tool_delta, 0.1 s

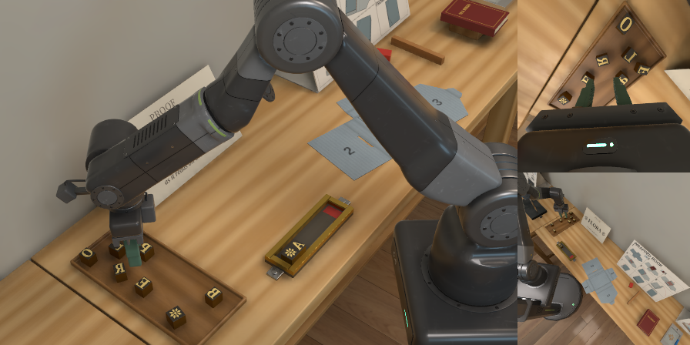R -221 939 816, 1 100 0, -14 0 99, 34. Camera 1830, -1 68 73, 100 1 0

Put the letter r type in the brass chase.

R524499510500501477500
